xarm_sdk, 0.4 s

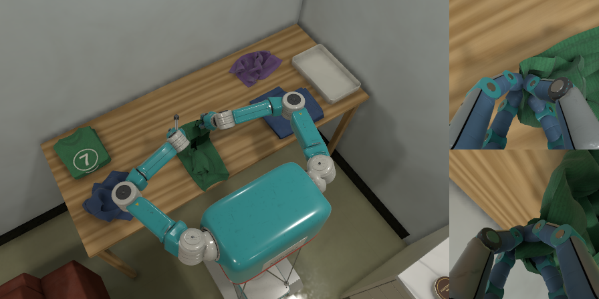R 573 -58 933, 62 16 -77, -27 96 -1, 2, tips 0 -5 123, 7 0 121, 0 11 118, -10 0 123. L 580 92 937, 62 -15 -77, 17 -93 32, 0, tips 0 7 124, 8 0 124, 0 -7 123, -11 0 120. Base. Camera -250 329 2351, 40 -24 -88, -52 -86 0
right.set_servo_cartesian([572.9, -57.9, 933.1, -178.9, 39.8, -163.8])
right.set_gripper_position(17)
right.move_thumb(0.0, -4.8, 123.0)
right.move_index(6.8, 0.0, 120.7)
right.move_middle(0.0, 11.1, 117.8)
right.move_ring(-10.0, 0.0, 123.0)
left.set_servo_cartesian([579.9, 91.7, 937.4, 157.4, -33.3, 23.5])
left.set_gripper_position(2)
left.move_thumb(0.0, 6.7, 123.5)
left.move_index(7.9, 0.0, 123.8)
left.move_middle(0.0, -7.0, 123.5)
left.move_ring(-11.4, 0.0, 119.8)
base.move(0.0, 0.0, 0.0)

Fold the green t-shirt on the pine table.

right.set_servo_cartesian([539.2, -54.5, 930.5, -176.1, 41.3, -159.4])
right.set_gripper_position(0)
right.move_thumb(0.0, 28.0, 91.8)
right.move_index(-28.9, 0.0, 81.3)
right.move_middle(0.0, -20.0, 89.6)
right.move_ring(30.7, 0.0, 78.4)
left.set_servo_cartesian([543.3, 94.1, 935.5, 154.2, -32.9, 27.8])
left.set_gripper_position(0)
left.move_thumb(0.0, -27.4, 92.0)
left.move_index(-34.2, 0.0, 75.4)
left.move_middle(0.0, 35.1, 75.0)
left.move_ring(24.4, 0.0, 85.0)
base.move(-0.2, 0.0, 0.0)
